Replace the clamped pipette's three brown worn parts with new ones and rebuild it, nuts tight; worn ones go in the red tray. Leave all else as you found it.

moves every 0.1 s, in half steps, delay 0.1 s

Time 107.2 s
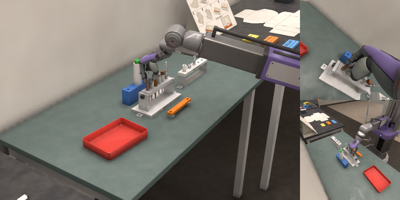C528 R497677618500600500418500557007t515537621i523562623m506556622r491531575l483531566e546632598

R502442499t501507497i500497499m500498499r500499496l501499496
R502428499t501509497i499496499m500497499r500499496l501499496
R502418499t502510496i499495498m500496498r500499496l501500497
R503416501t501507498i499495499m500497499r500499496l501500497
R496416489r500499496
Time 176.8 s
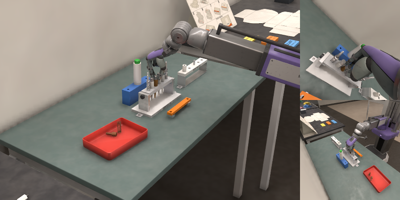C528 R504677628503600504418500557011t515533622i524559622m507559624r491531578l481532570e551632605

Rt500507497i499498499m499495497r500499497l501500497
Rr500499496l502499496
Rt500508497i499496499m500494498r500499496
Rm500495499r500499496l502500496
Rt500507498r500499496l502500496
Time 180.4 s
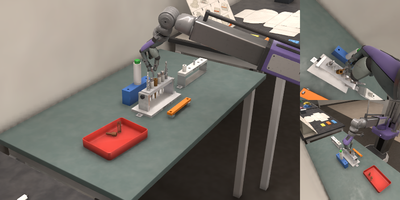C528 R500670631517598494419517556007t514535622i523556622m505557623r492529564l483531556e539621613

R525446527503500505500m500492496
R540436544504500507500i499495499m500492497
R554438561504500507500t501513496i499496499
R559446570504500507500t501512496
R565464575506500506500t501511496m500492497
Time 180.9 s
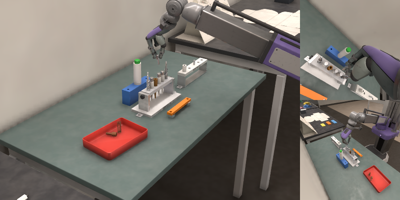C528 R509657641513599497418512556008t515535622i524556622m506558624r492529564l483531556e550610622

R567480579507500508500
R568502581507500508500
R567520579505500509500t501509497i499498500m499494497
R565538575504500507500t501510497
R562550570506500506500i499497499
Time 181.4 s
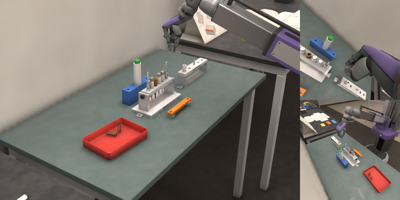C528 R524656661506600502417504556008t515535622i524557622m507558624r492529564l483531556e568614636

R555554563506500506500t502512496i499496499m500492497
R549554555506500506500t502514495i499494499m500491496
R536544542503500505500t502517493i498492498m499489495
R526532529t501516494i498493498m499490495
R515516514t501512495i499496499m499492496
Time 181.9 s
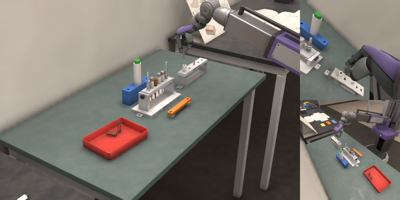C528 R536669675501600505417498556007t515535622i524557622m506557623r492529564l483531557e579626645

Rt501509497i500497499m500494497
R502498499
Rt501511496i499497499
Rt501510496
hold
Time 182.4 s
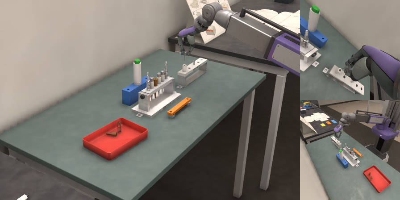C528 R537671676501600505417498556008t515535622i524557622m507558623r492529564l483531557e580627645

Rt501512496i499495499m499492497
Rt502517494i498492498m499489495
Rt502519492i498491497m499488494
R503498501501500502500t502517493
Rt501516494i499494498m500490495
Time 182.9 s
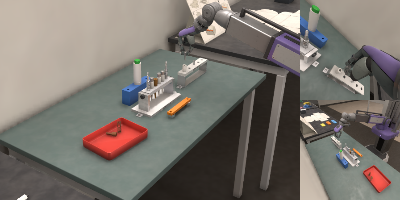C528 R537671676501600505417498556007t515535622i524557622m506557623r492529564l483531557e580627645

hold
Rt502518493i498492498m499489495
R502508499501500502500t502519492
R501518502504500502500
R501522502505500504500t501517493i498493498
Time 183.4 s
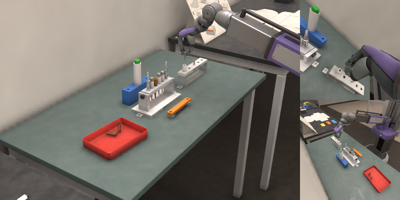C528 R537672677500600506417497556007t515536622i524557622m505557623r492529564l483531556e581629645

R501520502t501515494i499494498m501490495
R502518499504500502500t501514495m501491496
R502516499i499495499
R502514499t501513495m499492496
R503512501t501511496i499497499
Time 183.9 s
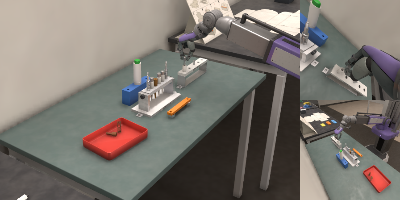C528 R537677677498600509417494556007t515535622i524556622m507557623r492529564l483531556e581634644

R503510501
Rt501514495i499496499
Rt502518493i498493498m500490496
Rt502522491i498491498m500488495
Rm499488494
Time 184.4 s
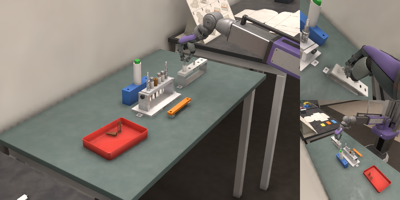C528 R537678677498600509418493556007t515535622i523556622m506557623r492529564l483531556e581635644

R500502500t501512496i499495499m499493497r500500499
R500498500t500501500i499500500m499499500r500500499
R502496499t500499500i500501500m500501500r499500500l499500500
R503494498i500501501r499500500l500500499
Rt500500499i500501500m500501499r500500499l501500500
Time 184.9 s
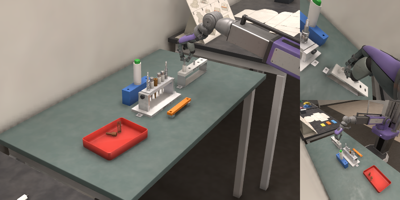C528 R537678677498600509417494556010t515533622i523557622m506558623r492529564l482531556e581634644

Rt500500499i500502500m500501499r501500500l501500500
Rt500496500i500505501m501505500
Rt501495500i500508501m501508500r500500503l500500502
Rt500496500i500506501m500506500r499501509l500501507
Rt500503500i500498500m500498500r498503513l499502514
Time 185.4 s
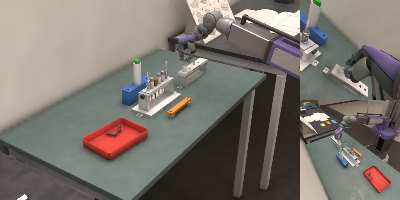C528 R537678677498600509417494556021t515529622i523564623m507565623r493529566l483531557e581634643

Rt500506500i500493499m500495500
Rm500495500
Rt500505500i500496499m500495500
Rt500499500i501500500m500498500
Rt501504499i500498500m500498499r501499498l501500500
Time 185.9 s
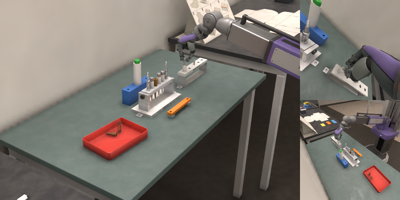C528 R537678677498600509417494556011t515533622i524559622m506560623r491532578l482533570e581634644

Rt501506498i499497500r501499496l501499497
Rt500505498l501499496
Rt500505498m500498499r500499496
Rt500505498i500497499m500497499r500499496l501499497
Rt501506498r500499496l501499497
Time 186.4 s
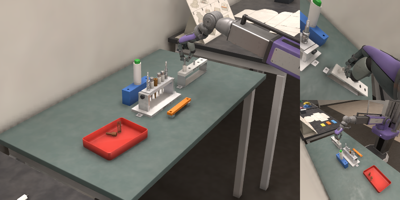C528 R537678677498600509417494556010t515534621i523558622m506560623r492531574l483532566e581634643

Rr500499496l501500497
Rt501510497i499495499m499494498r500499496
Rt502517494i498491498m499491497r500499496l501500498
Rt503520492i498489497m499489495r500499496l501500497
Rt502520492r500499496l501500497
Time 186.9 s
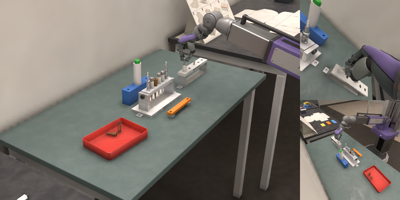C528 R537678677498600509417494556007t515536621i524557622m506558623r492529569l483531561e581634643

Rt503521491i498490497m500489495r500499496l500500497
Rr500500496
Ri498492497
Rt503519493i498493498m499490496
R502500499t502517493i498494498m499491496r500500498l501500500
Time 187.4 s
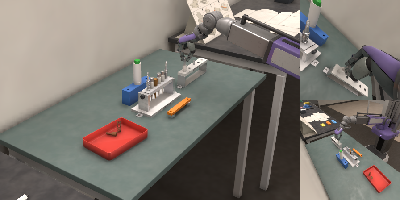C528 R537678677498600509417493556007t515536622i524555621m506558623r492529565l483531557e581634643

R502504499t502515495i498495499m499492497
R503508501t502512496i498496499m500493497
R503512501
R503516501
R500518500t503516494i499494498m499492496
R501520502t503519493i499493498m499491496
